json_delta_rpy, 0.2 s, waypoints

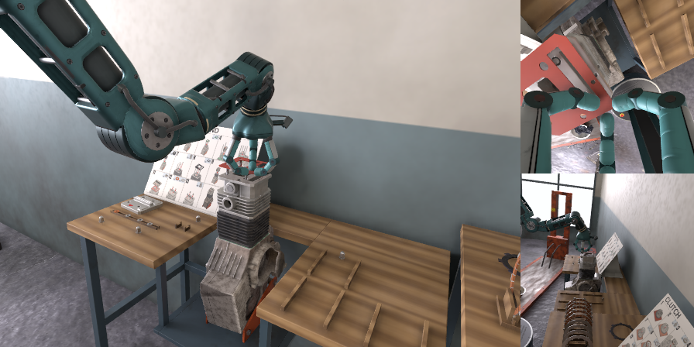R 593 -21 234, 1 -1 -100, -87 -49 0, 18, tips 0 -19 135, 14 8 136, -15 9 135. Base. Camera -37 -407 485, 82 47 -32, 51 -86 4

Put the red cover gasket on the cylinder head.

{"arm": {"position": {"x": 0.0, "y": 0.0, "z": -9.1}, "grip": 0.11, "thumb": {"thumb_x": 0.0, "thumb_y": 1.3, "thumb_z": -1.4}, "index": {"index_x": -1.0, "index_y": 1.0, "index_z": -0.4}, "middle": {"middle_x": 2.0, "middle_y": 0.0, "middle_z": -1.0}}, "base": {"forward": 0.1, "left": 0.0, "turn_left": 0.0}}
